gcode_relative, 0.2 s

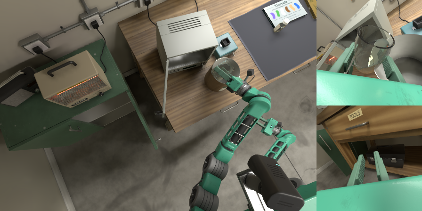R 336 -438 223, 81 59 -5, 59 -81 0, 26. L 645 -160 612, 91 30 -28, -1 -65 -76, 67. Base. Camera 434 240 1435, 17 -7 -98, -34 -94 0

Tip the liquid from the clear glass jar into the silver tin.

T2 G91 G1 X2.0 Y-1.8 Z-1.1 A5.7 B1.9 C-1.5 S59.5
